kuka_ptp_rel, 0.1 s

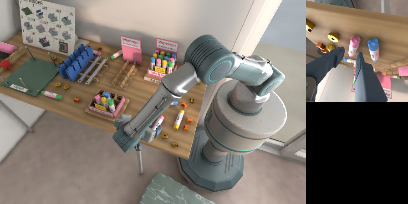R joints -46 52 88 -24 81 158, 434 270 51, -12 -70 -71, 99 -17 -1, 35. Torso joints 124. Base. Camera 293 681 827, 18 -56 -80, -94 -34 2

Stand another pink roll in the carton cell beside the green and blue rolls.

PTP_REL {A1 -0.02, A2 0.67, A3 -0.08, A4 -0.03, A5 -0.54, A6 0.26}
